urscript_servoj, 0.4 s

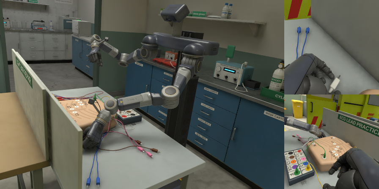R joints 79 70 -56 84 118 -96 -23, 414 -322 258, -19 50 -85, 75 63 21, 11, tips 15 28 124, 15 65 125, 7 44 74, -10 40 66, -21 39 59. L joints 21 64 -83 44 17 -48 137, 765 224 15, 63 -32 -70, -34 -93 12, 16, tips 15 -25 125, 16 -68 125, 6 -43 74, -10 -40 66, -21 -39 60. Torso joints 544. Base. Camera 1072 1078 590, -57 -76 -33, -82 57 10
servoj([1.3753, 1.2176, -0.9781, 1.4648, 2.0537, -1.6756, -0.4013]) # right
rq_move(225) # right
set_thumb([0.015, 0.028, 0.124]) # right
set_index([0.015, 0.065, 0.125]) # right
set_middle([0.007, 0.044, 0.074]) # right
set_ring([-0.010, 0.040, 0.066]) # right
set_little([-0.021, 0.039, 0.059]) # right
servoj([0.3657, 1.1159, -1.4539, 0.7637, 0.2994, -0.8437, 2.3977]) # left
rq_move(213) # left
set_thumb([0.015, -0.025, 0.125]) # left
set_index([0.016, -0.068, 0.125]) # left
set_middle([0.006, -0.043, 0.074]) # left
set_ring([-0.010, -0.040, 0.066]) # left
set_little([-0.021, -0.039, 0.060]) # left
set_torso([0.544])
set_base([0.000, 0.000, 0.0000])

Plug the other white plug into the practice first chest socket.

servoj([1.3739, 1.2185, -0.9782, 1.4635, 2.0536, -1.6755, -0.4009]) # right
rq_move(224) # right
servoj([0.3684, 1.1145, -1.4526, 0.7619, 0.3112, -0.8353, 2.3828]) # left
rq_move(248) # left
set_thumb([0.015, -0.034, 0.125]) # left
set_index([0.016, -0.059, 0.126]) # left
set_middle([0.006, -0.044, 0.074]) # left
set_base([0.000, 0.000, -0.0003])
